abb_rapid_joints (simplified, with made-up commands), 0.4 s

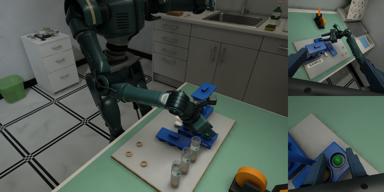R joints 43 10 -19 60 -126 72 -54, 634 -100 82, 32 60 -73, 88 -47 0, 40. L joints 63 69 -20 136 -79 70 41, 372 164 459, 54 -67 -52, -57 -74 36, 110. Torso joints 440. Base. Camera 840 -650 597, -58 59 -56, 71 70 -1
T_ROB_R: MoveAbsJ [42.9,9.9,-18.7,60.2,-126.3,72.3,-53.8], v10, fine, tool0;
T_ROB_R: g_MoveTo 39.8;
T_ROB_L: MoveAbsJ [62.5,69.5,-19.9,135.5,-78.8,69.8,40.6], v10, fine, tool0;
T_ROB_L: g_MoveTo 110.0;
Set_torso [440.4];
Set_base [0.0,0.0,0.0];

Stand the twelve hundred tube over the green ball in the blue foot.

T_ROB_R: MoveAbsJ [36.2,10.6,-18.4,78.8,-142.1,71.1,-24.6], v200, fine, tool0;
Set_base [-0.2,0.0,0.0];
